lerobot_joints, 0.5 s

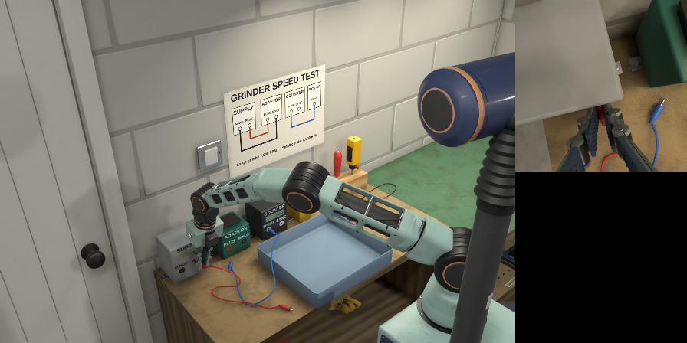R joints -35 65 -22 57 18 46 16, 701 278 56, 26 1 -96, 2 -100 0, 12. Torso joints 430. Base. Camera -401 815 1045, 72 -50 -49, -59 -81 -5
{"j1.pos": -34.9, "j2.pos": 65.2, "j3.pos": -21.8, "j4.pos": 56.9, "j5.pos": 18.1, "j6.pos": 46.5, "j7.pos": 15.8, "grip.pos": 9, "t1.pos": 429.8, "forward.pos": 0.0, "left.pos": 0.0, "turn_left.pos": 0.0}

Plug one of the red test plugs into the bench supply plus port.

{"j1.pos": -34.5, "j2.pos": 65.9, "j3.pos": -21.7, "j4.pos": 55.5, "j5.pos": 18.1, "j6.pos": 48.0, "j7.pos": 15.9, "grip.pos": 20, "t1.pos": 429.9, "forward.pos": -0.4, "left.pos": 0.0, "turn_left.pos": 0.0}
